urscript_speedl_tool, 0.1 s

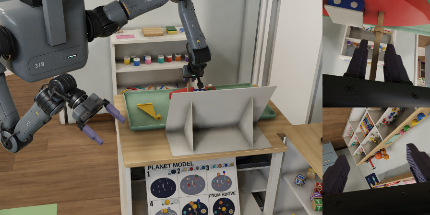R -158 701 1133, 75 54 -38, 61 -32 72, 94. L 139 872 1888, -13 71 69, -98 0 -17, 29. Base. Camera 1746, 0 48 88, 100 0 0

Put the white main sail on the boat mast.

speedl(in_tool([0.000, 0.000, 0.000, 0.00, 0.00, 0.00]), a=5) # right
rq_move(0) # right
speedl(in_tool([0.003, 0.006, -0.054, 0.00, 0.00, 0.00]), a=5) # left
rq_move(177) # left
set_base([0.000, 0.000, 0.00])
